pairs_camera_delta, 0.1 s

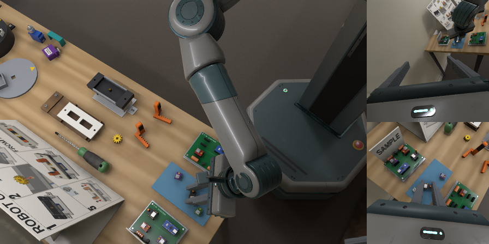R 21 186 825, -46 33 82, 11 -90 42, 24. L 302 271 535, -85 32 42, 6 -72 69, 128. Camera 851, -4 -43 -90

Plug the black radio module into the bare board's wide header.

R: position x=+0 y=-8 z=-8 rotation rx=+0.0 ry=-0.2 rz=-0.5 grip=-10 | L: position x=+0 y=+0 z=+0 rotation rx=-0.1 ry=+0.0 rz=+0.0
